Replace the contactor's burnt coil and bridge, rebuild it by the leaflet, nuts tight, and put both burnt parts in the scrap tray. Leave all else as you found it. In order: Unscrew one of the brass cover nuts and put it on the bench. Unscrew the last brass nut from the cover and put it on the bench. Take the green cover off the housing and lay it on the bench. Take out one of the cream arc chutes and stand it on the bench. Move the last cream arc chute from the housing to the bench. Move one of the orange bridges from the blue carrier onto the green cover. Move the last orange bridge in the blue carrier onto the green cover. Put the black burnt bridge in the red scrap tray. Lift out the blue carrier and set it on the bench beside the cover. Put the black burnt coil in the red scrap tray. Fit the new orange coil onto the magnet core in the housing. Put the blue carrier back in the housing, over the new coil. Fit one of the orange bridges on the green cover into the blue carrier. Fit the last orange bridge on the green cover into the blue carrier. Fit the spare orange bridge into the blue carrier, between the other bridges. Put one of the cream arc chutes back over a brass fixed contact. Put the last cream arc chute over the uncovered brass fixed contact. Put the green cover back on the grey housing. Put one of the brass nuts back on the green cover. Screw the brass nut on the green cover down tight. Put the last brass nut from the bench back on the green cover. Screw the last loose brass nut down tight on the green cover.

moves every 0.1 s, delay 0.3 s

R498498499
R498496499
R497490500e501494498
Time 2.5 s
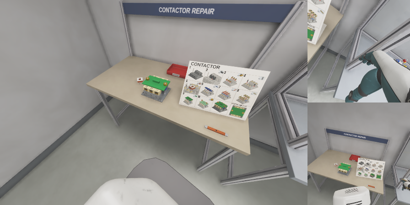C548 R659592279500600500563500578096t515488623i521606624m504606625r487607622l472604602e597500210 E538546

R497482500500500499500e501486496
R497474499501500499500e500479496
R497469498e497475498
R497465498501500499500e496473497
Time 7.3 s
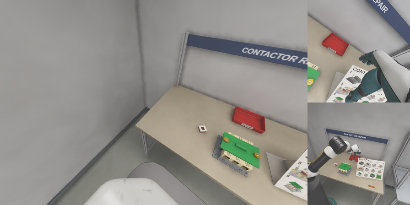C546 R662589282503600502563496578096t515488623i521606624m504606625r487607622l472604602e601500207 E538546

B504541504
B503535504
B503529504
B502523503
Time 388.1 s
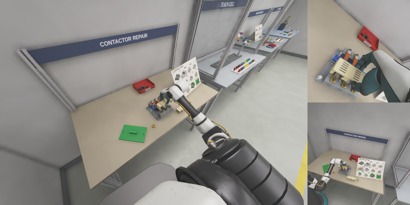C546 R521642386501600501441500581033t515522624i524570626m506571625r490543556l478542551e569615299 E468546

Ri499493498
Rt502514497
Rt502517496i499491498m500494498
R500499499t502521495i498489498m500492498
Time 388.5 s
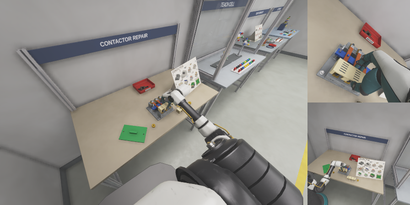C546 R523648386501600501441500581033t514522624i524570626m506571625r490543556l478542551e572615296 E468546

R499501500500501499500t503522494i498488497m499491497
R499503500
R499504499t502519495i499489497m500492497
R499505499
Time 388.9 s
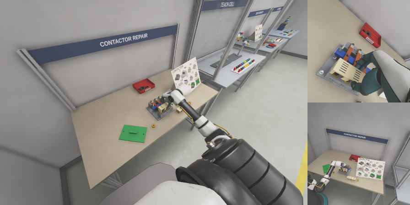C546 R523648386501600501441500581033t515523624i524570626m507571625r490543556l478542551e572615296 E468546

R499507499t502518496i499490498m500493498
R499508499
R500509499
R500507499t502517496
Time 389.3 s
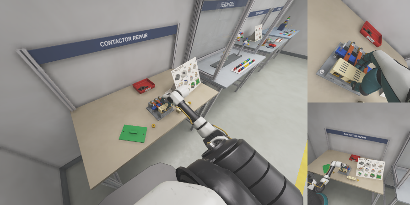C546 R523651386502600501442500581033t515523624i524570625m507571625r490543556l478542551e571617295 E468546

Rt501516496i499490498
Rt501515497i499491498m500494498
hold
hold
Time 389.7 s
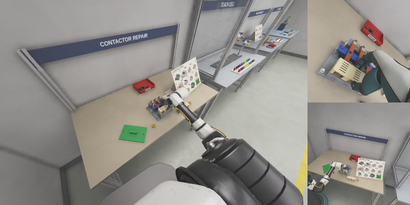C546 R523655386502600501442500581033t515523624i524570626m506571625r490543556l478542551e569618294 E468546

R499499499t501507499i500496499m500497499
Rt500501500i500500501m499500500
Rt500498500i500502500m500502500
Rt500496500i500504500m500504500
Rt500493500i500508499m500507500r500499502l500499501
Ri500508499m500505500r500497503l501498505
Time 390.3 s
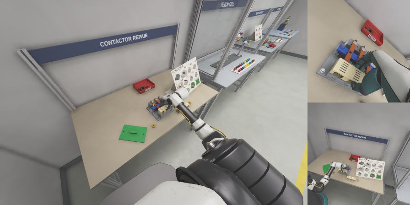C546 R523655386502600501442500582034t515522625i524571626m506571625r490543556l478542551e569618294 E468546

Rt500497500i499507499r500498506l501499504
Ri500502500r500499504l501498504
Ri500499500l501499504
Rr500500502l500500504
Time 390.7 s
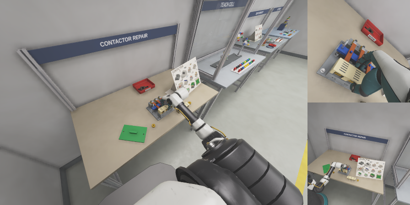C546 R523655386502600501442500582048t515515625i524578625m506578625r490541558l478540552e569618294 E468546

R499495499i500498500r500500502
R499488499r500500502l500500502
R499481499r500500502
R500476499r500500502
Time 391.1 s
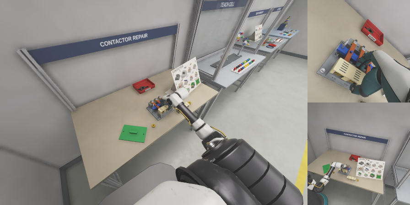C546 R523655386502600501442500582049t515515625i524580625m506578625r490540562l479539558e569618294 E468546

R500479499r500500502
R499488499
hold
hold
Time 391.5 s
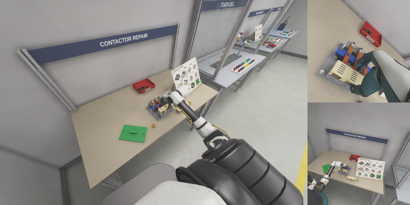C546 R523649386502600501442500582048t515515625i524578625m506578625r490540565l478539560e571616296 E468546

hold
hold
R502487500i500501500m500501500
R508478502
R523479508500499500500
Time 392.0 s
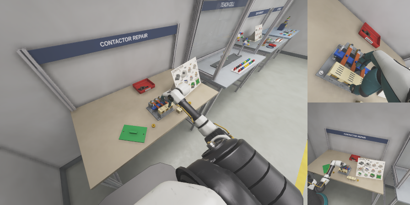C546 R523646386502600501442500582048t515515625i524578625m506578625r490540566l478539560e572615297 E468546

R539490513500498501500
R550496516500498501500
R553498516500498501500
R552498517499498501500
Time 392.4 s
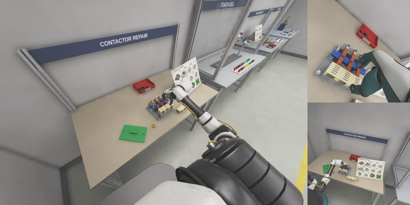C546 R527641387502600501442500581049t515515625i524579625m506579625r490540566l478539560e578609299 E468546

R550500516500497500500
R544508515500498500500
R538519512500498500500
R522531507
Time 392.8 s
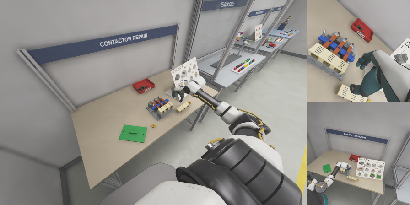C546 R547640394500600500439500579049t515515625i524579625m506579625r490540566l478539560e592591301 E468546

R510536502
R501534499
R499526499
R498514499
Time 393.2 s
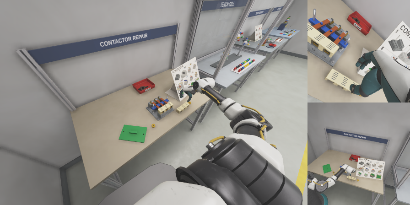C546 R563647399499600500437500578049t515515625i524579625m506579625r490540566l478539560e591591303 E469546

hold
hold
hold
R500507498
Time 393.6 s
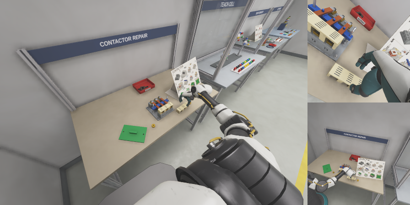C546 R563659399500600500437500578049t515515625i524579625m506579625r490540566l478539560e585599303 E468546

R501516498500501500500
R500521498
R499517499
R499513499
R499509499
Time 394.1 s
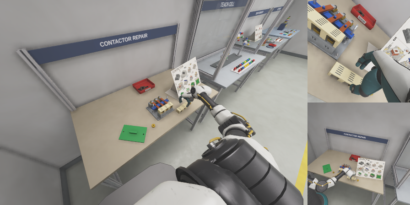C546 R564662399500600500437500578049t515515625i524579625m506579625r490540566l478539560e583600303 E468546

R499504498
hold
R500498499
hold
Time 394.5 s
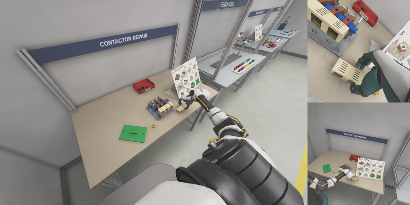C546 R564669399500600500438500578049t515515625i524579625m506579625r490540566l478539560e580604303 E468546

R499498499
Rt500505500i500490500m500495500
hold
Rt500505500i500495500m500495500
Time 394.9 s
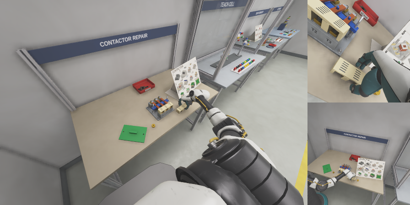C546 R564669399500600500438500578049t515515625i524579625m506579625r490540566l478539560e579604303 E468546

Rt500505500i500501500m500495500
Rt500505500m500495500
Rt501510498i499495499m500496499
Rt503532489i498483496m499486495r500500498l501501498
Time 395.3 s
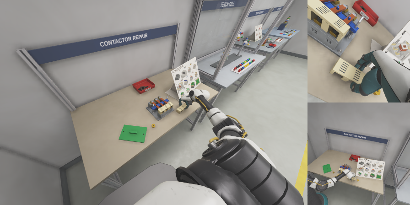C546 R564669399500600500438500578038t515519625i524571625m506574625r490540566l478539560e579604303 E468546

Rt506548476i497474491m499477489r500500497
Rt505545478i497475492m499478490r500500497l501500497
Rt505541481r500500497l501500497
Rt504536485i498478494m500481493r500500497
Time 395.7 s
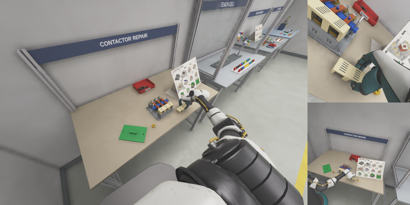C546 R564669399500600500438500578033t515523624i523571625m506571625r490540566l479539559e579604303 E468546

Rt502529490i499482496m500485495r500500497l500500498
R499496499t501521494i500486497m500489497r500500497l500500498
R499492499t500514497i500490498m500492498l500500498
R499488499t500510498i500492499m500494499r500501497l500501498
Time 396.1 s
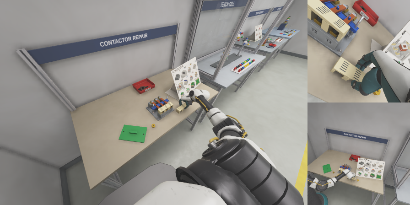C546 R564669399500600500438500578031t515524624i523571625m506571625r490540562l479540556e579604303 E468546

R500485498t500508498i499494499m500496499l500501498
R500483498t501507499i499496499m500497499
R499482498t501505499i499497499m500498499r500502500l500501499
R499484499t501509499i500496499m500496499l500501500
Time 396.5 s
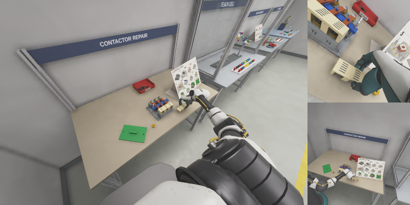C546 R564667399500600500438500578033t514522624i524570626m507571625r490540558l479540553e580603303 E468546

R499491498t502515497i499493499m499494498
Rt502522495i499489498m499490497
Rt502522494r499501499
Rt502519495m500491497l500500499
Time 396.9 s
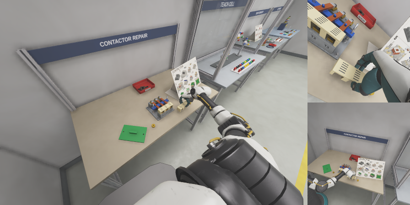C546 R564662399500600500438500578034t514521624i524570625m507571625r490542557l478541552e584600302 E468546

R499496499t501514497i499492498m500494498
R499485499t501511497i499493498m500495498r500500499
R499472499t501510498i499494499
R500459499
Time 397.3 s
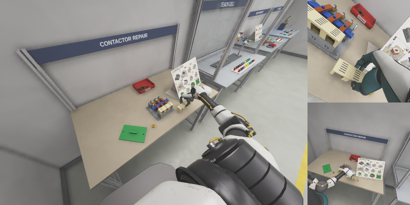C546 R564661399500600500438500578033t515523624i524570626m506571625r490543557l478542552e584600302 E468546

R497453499t502516497i499492498m500493498
R488453501t502521495i499489497m500491497
R475459503t502520495i499490497
R460473506
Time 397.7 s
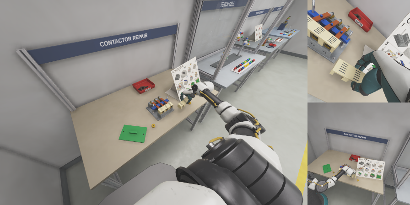C546 R564650399500600500438500578034t515522624i524570626m506571625r490543556l478541551e589594302 E468546

R448486509500501501500t502519496
R441496511499502501500
R440497512500502501500t502521495i499489498
R440498511
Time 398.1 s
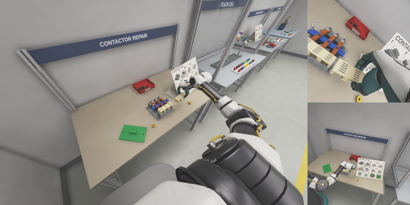C546 R553637401500600500438500578033t515522624i524570625m507570625r490543556l478541551e589591305 E468546

R442498510500501501500t502518496i499490498m499492498
R441497510500502501500t502516496i499492498m499493498
R444499510t502513497i499493498m499494498
R450508509500501500500t502510498i499494499m500496499
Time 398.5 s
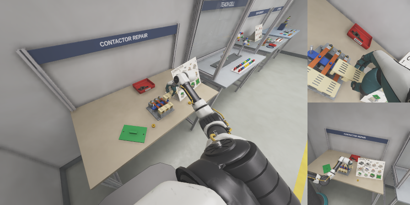C546 R529637406498600500439499580033t515522624i524570626m507570625r490543556l478541551e567605311 E468546

R458518507t501510498
R475525503t501514497i499492498m500494498
R489525500501501500500t501515497
R499516499t501514497
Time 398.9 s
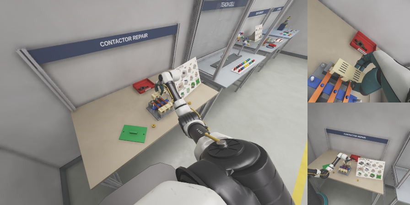C546 R508639411497600498441500581034t515522624i524570626m506571625r490543556l478541551e543609317 E468546

Rt501515497
R500498498t501517496i499491498m499493498
Rt501518496
Rm500492498
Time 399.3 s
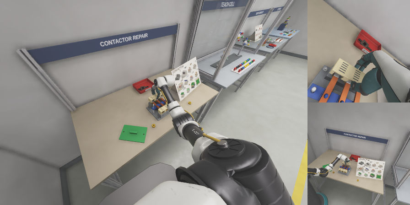C546 R504648412497600499442499581033t515522624i524570625m506570625r490543556l478541551e535611316 E468546

hold
Rt502516497m500493498
R500499499
R499501499t502514497i499492498
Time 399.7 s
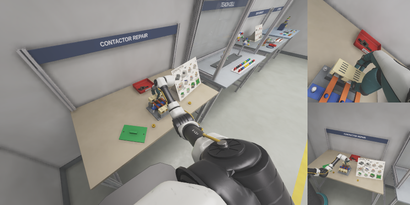C546 R504648412497600499442499581033t515522624i524570625m506570625r490543556l478541551e535611316 E468546

R499503499t502513497i499493498m500494498
R499504498t501511498m500495499
R500506498i499494499
R500507498t501515497i499492498m499494498
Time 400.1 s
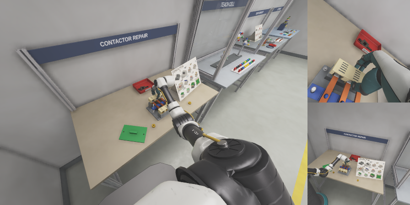C546 R504649412497600499442499581033t515522625i524570625m506570625r490543556l478541551e535611316 E468546

R500508499t501516496
R500508499t501515497
R500505498
Rt502517496i499491498m500493498
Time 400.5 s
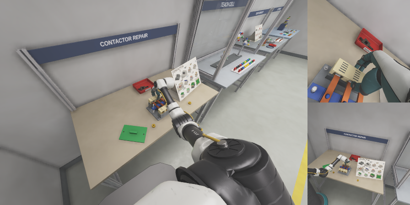C546 R504652412497600499442499581033t515522625i524570625m506570625r490543556l478541551e535611316 E468546

Rt502518496
hold
hold
Rt501509499i499495499m500496499
R499498499t500499500i500499500m500499500
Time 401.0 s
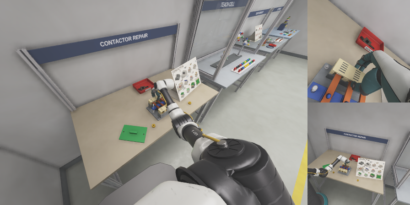C546 R504655412497600499442499581033t515522624i524570625m506570625r490543556l478541551e534612315 E468546

Rt500498500i500502500m500502500
Rt500496500i500504500m500504500
Rt500494500i500508500m500508500r500499502l500499501
Rr500498504l501497503
Rr500499503l501498505
Rm500501500r500499506l501499503
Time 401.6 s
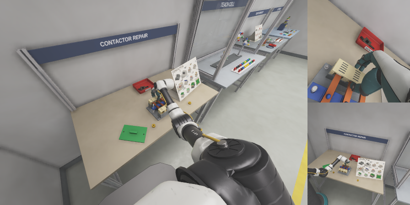C546 R504655412497600499442499581040t515518625i524573625m506573625r490543556l478541551e534612315 E468546

Rl500500502
Rt500499499r500499505l500501503
R500495498r500500502l500500504
R500489498t500501500r500500502l501500502
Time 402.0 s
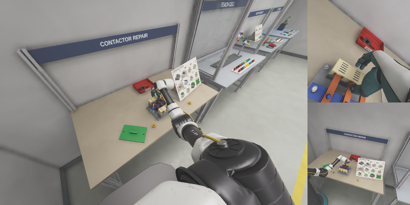C546 R504655412497600499442499581049t515514625i524578625m506579625r490541562l478539555e534612315 E468546

R500479499l501500501
R500470499
R500467499l500500501
R500471498
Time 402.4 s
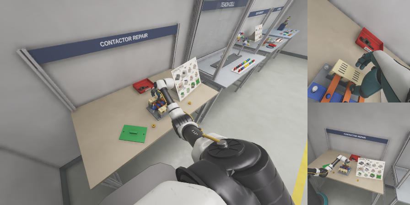C546 R504653412497600499442499581049t515514624i524578625m506579625r490540566l479539559e534612315 E468546

R499479498
hold
hold
R500498499
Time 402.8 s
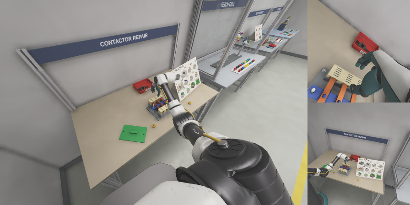C546 R504641412497600499442499581049t515515624i524578625m506579625r490540566l478539560e536610317 E468546

hold
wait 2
B499503501
B494511506
B488523512
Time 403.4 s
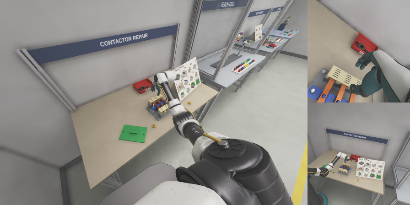C546 R504640412497600499442499581049t515515624i524578625m506579625r490540566l478539560e536609318 E468546

B483533517
B479541521
B476546523
B476545523
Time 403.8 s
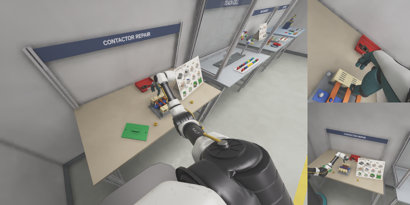C547 R503641411497600499442499581049t515515624i524578625m506579625r490540566l478539560e535609316 E468546

B478541521
B483533517
B488523512
hold
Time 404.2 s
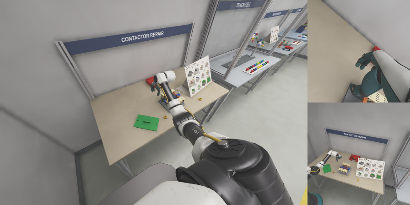C546 R504639412498600499442499581049t515515624i524578625m506579625r490540566l478539560e539610320 E469546

hold
hold
hold
hold
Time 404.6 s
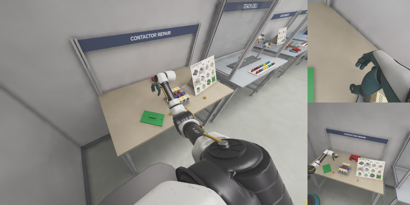C546 R505639413498600500442499581048t515515624i524578625m506579625r490540566l478539560e537609320 E469546

hold
hold
hold
hold
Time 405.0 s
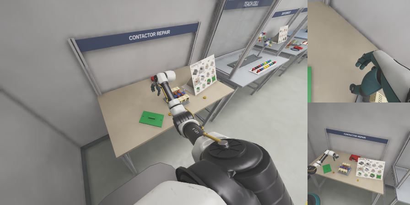C546 R503640412497600499442499581048t515515624i524578625m506579625r490540566l478539560e535609317 E468546

hold
hold
R497500489500506500500t500511500i500489500m500489500
R495503479500512499500t501507499i499496499m500496499
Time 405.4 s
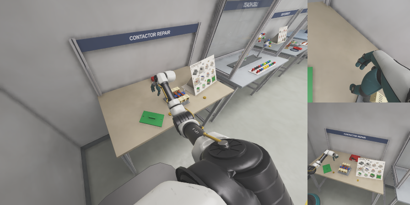C546 R504640412497600499442499581048t515515624i524578625m506579625r490540566l478539560e536609318 E468546

R494507472500516499500t502526493i499487497m500487496r500500498l501500498
R494507471500517499500t500503500i500496500m500495500r500499500l501500500
R494507471500518499500t499499501i500498501m500497501r500500501
R493507471500518499500t500501500i500499500m500498500r500500501
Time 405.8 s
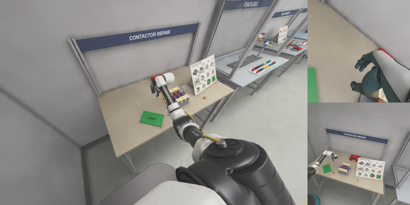C546 R503641407498600499451499587034t515523624i523572625m506572625r490540566l478539560e536613314 E468546

R493507471500518500500t503529489i498486495m499486494r500501498l500500498
R494507471500518500500t501507499i500496499m500496499r500500499l500500499
R494507471499518499500t501514495i499491498m500492498r500500497l500500498
R494507471499519499500t498480506i501508503m501509504r500500501l500500501
